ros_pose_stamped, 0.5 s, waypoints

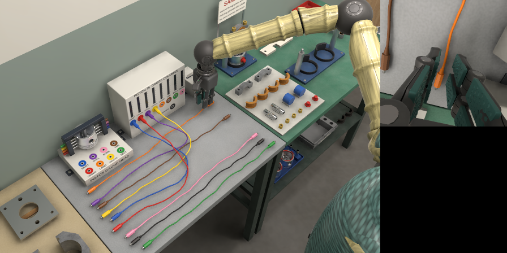R 790 -256 57, 0 -1 -100, 99 -13 0, 20. Camera 131 654 1174, 41 -52 -75, -78 -63 0
pose: {position: {x: 0.7896, y: -0.2556, z: 0.0569}, orientation: {x: 0.750, y: 0.661, z: -0.002, w: 0.003}}
gripper: {position: 0.0200}

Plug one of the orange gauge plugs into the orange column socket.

pose: {position: {x: 0.7936, y: -0.2560, z: 0.0170}, orientation: {x: 0.754, y: 0.657, z: -0.003, w: 0.003}}
